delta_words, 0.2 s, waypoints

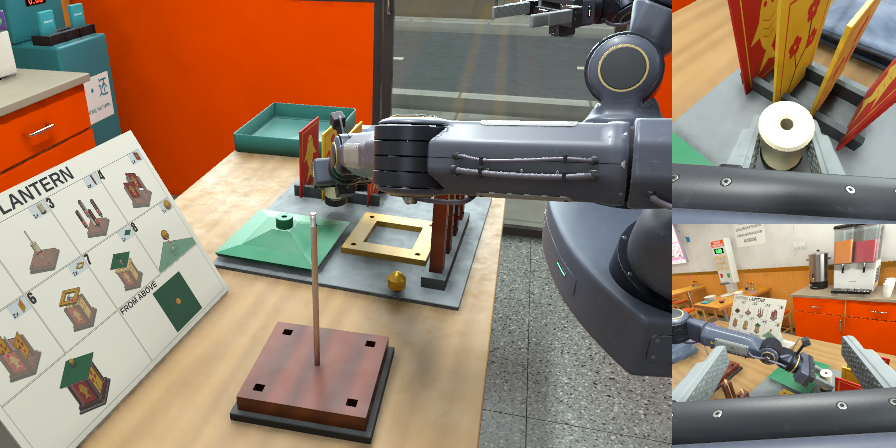R 317 184 1178, -95 7 -32, -32 3 95, 110. L -7 506 1193, -17 58 80, 98 0 21, 39. Base. Camera 582, 0 45 89, 100 1 0

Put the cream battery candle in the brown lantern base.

R right 0 tipaway 0 L right 4 up 29 near 33 cw 1 close 11
